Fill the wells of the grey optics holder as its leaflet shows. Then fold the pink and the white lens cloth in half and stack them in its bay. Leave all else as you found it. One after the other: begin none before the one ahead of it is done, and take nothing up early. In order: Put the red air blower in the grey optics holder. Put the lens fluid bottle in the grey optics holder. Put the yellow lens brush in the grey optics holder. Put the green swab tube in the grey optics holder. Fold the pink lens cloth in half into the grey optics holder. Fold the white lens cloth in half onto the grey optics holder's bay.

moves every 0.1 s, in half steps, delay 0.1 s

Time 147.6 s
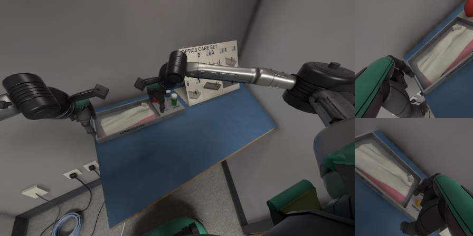C546 R481589349500600501439499579040t515509624i515584625m506544574r490540566l479539560e581542313 L430589320500600501538501407040t515491624i515416625m506456574r490460566l479461560e380545233 E477540

hold
R500500500
hold
hold
hold
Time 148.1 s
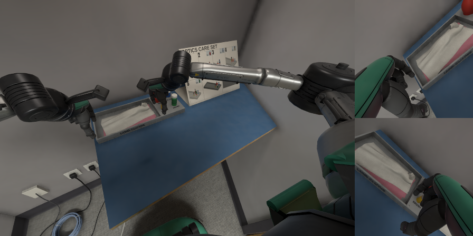C546 R482589348500600500439500579040t515509624i515584625m506544574r490540566l479539560e582542312 L431589319500600500538500407040t515491624i515416625m506456574r490460566l479461560e380545233 E477540

hold
hold
hold
hold
hold
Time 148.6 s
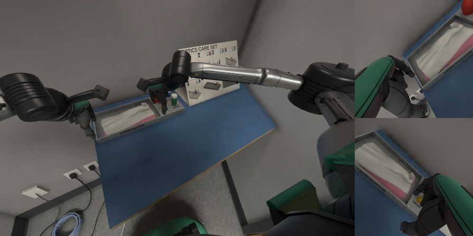C546 R482589348500600500439500579040t515509624i515584625m506544574r490540566l479539560e582542312 L431589319500600500538500407040t515491624i515416625m506456574r490460566l479461560e380545233 E477540

hold
hold
hold
hold
hold
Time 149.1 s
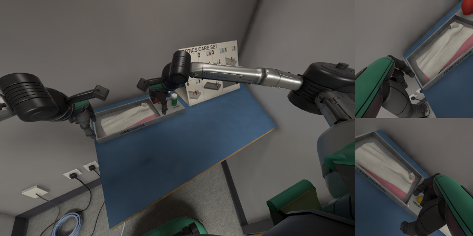C546 R482589348500600500439500579040t515509624i515584625m506544574r490540566l479539560e582542312 L431589319500600500538500407040t515491624i515416625m506456574r490460566l479461560e380545233 E477540

done
